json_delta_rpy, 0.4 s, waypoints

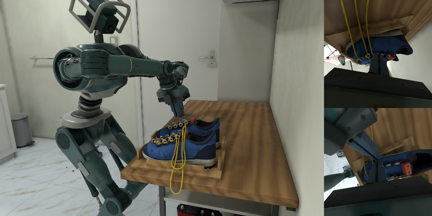R 447 -63 126, 17 27 -95, 98 -8 16, 4. L 450 -29 118, 41 -64 -65, 85 1 53, 4. Base. Camera 802 -1015 435, -39 88 -27, 92 40 -3

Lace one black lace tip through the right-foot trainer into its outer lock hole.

{"right": {"position": {"x": -0.3, "y": 0.6, "z": 0.1}, "rotation": {"roll": -0.1, "pitch": 0.4, "yaw": 0.0}, "grip": 0.00}, "left": {"position": {"x": 0.7, "y": -0.2, "z": -0.3}, "rotation": {"roll": 0.4, "pitch": 0.1, "yaw": -0.1}, "grip": 0.00}, "base": {"forward": 0.0, "left": -0.4, "turn_left": 0.0}}
